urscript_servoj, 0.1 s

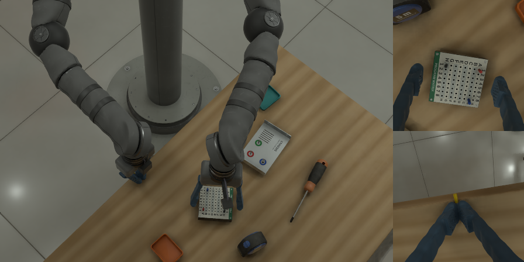R joints 71 12 -76 55 -144 106 144, 657 -89 12, 0 0 -100, -68 73 0, 0. L joints 77 5 -74 33 -141 93 -9, 755 116 55, 18 -3 -98, -14 -99 0, 106. Camera 1211 -19 1460, -43 6 -90, 7 100 3
servoj([1.2440, 0.2053, -1.3222, 0.9587, -2.5202, 1.8513, 2.5218]) # right
rq_move(255) # right
servoj([1.3510, 0.0916, -1.2863, 0.5804, -2.4530, 1.6195, -0.1497]) # left
rq_move(37) # left

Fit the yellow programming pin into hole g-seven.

servoj([1.2252, 0.2608, -1.2982, 1.0617, -2.5274, 1.8322, 2.5671]) # right
rq_move(224) # right
servoj([1.3359, 0.0657, -1.2812, 0.5241, -2.4474, 1.5825, -0.1621]) # left
